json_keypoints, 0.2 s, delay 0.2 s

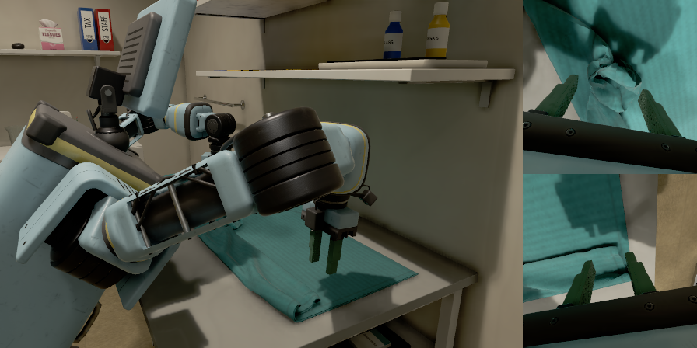R 487 -298 871, -8 1 -100, 0 -100 -1, 42. L 488 190 877, -2 -1 -100, 82 -57 -1, 83. Base. Camera 55 -799 1236, 48 83 -27, 86 -50 0
{"right": {"points": [497.3, -298.9, 990.8, 487.3, -266.5, 871.5, 487.5, -329.0, 870.9]}, "left": {"points": [490.0, 191.4, 997.0, 530.3, 160.4, 876.7, 445.8, 219.2, 877.3]}, "base": [0.0, 0.0, 0.000]}

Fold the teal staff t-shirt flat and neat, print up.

{"right": {"points": [490.9, -302.8, 980.9, 473.0, -270.4, 862.6, 473.2, -332.9, 862.0]}, "left": {"points": [489.8, 188.0, 996.2, 537.6, 168.6, 876.3, 441.3, 204.9, 876.2]}}
